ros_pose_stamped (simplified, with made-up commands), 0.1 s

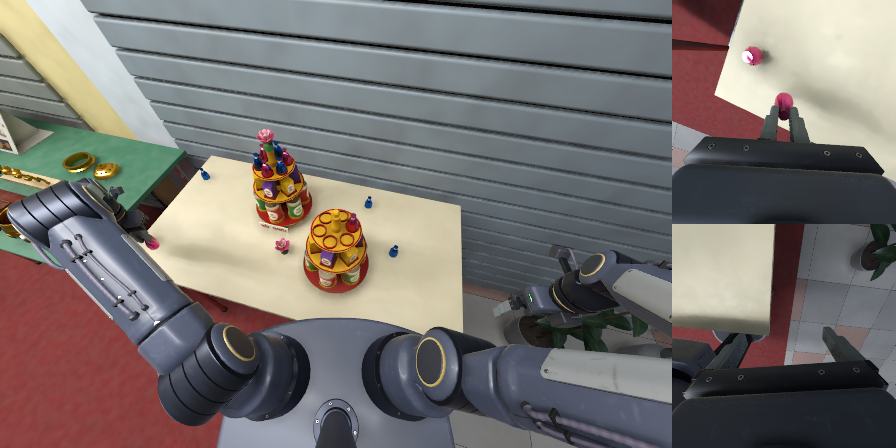R 177 -438 221, 0 0 -100, -7 -100 0, 110. L 443 639 111, 0 -1 -100, 18 -98 1, 15. Base. Head 0 56. Camera 43 1 795, 56 0 -83, 0 -100 0
right_pose: {position: {x: 0.1768, y: -0.4380, z: 0.2213}, orientation: {x: 0.999, y: -0.035, z: -0.001, w: 0.000}}
right_gripper: {position: 0.1100}
left_pose: {position: {x: 0.4429, y: 0.6395, z: 0.1106}, orientation: {x: 0.996, y: 0.089, z: 0.002, w: 0.003}}
left_gripper: {position: 0.0149}
base: {forward: 0.0000, left: 0.0000, turn_left: 0.000}
head: {pan: 0.000, tilt: 0.979}

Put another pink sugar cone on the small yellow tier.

right_pose: {position: {x: 0.1767, y: -0.4381, z: 0.2213}, orientation: {x: 0.999, y: -0.035, z: -0.001, w: 0.000}}
left_pose: {position: {x: 0.4430, y: 0.6371, z: 0.1154}, orientation: {x: 0.996, y: 0.089, z: 0.002, w: 0.004}}
left_gripper: {position: 0.0120}
base: {forward: 0.0000, left: 0.0001, turn_left: 0.000}
head: {pan: -0.001, tilt: 0.978}
